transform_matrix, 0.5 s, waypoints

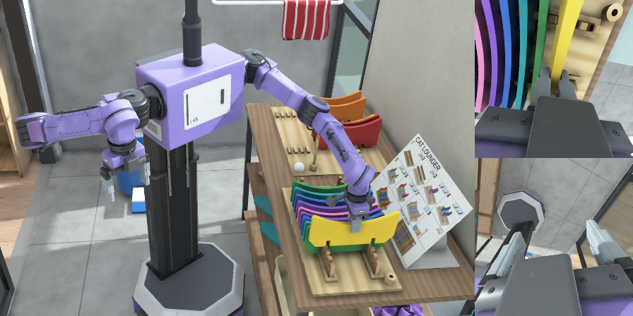R 329 -429 419, 0 0 -100, 0 -100 0, 94. L 666 156 170, 6 9 -99, 82 -57 0, 15. Base. Camera 1241 -902 1244, -59 55 -59, 67 75 4
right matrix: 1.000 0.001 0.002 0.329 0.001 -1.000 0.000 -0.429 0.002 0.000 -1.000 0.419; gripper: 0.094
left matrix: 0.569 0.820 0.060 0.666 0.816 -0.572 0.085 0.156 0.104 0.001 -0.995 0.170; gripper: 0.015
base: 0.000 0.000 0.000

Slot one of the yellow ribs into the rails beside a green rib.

right matrix: 1.000 0.000 0.003 0.329 0.000 -1.000 0.000 -0.429 0.003 0.000 -1.000 0.419
left matrix: 0.569 0.820 0.060 0.666 0.816 -0.572 0.085 0.156 0.104 0.000 -0.995 0.154; gripper: 0.006
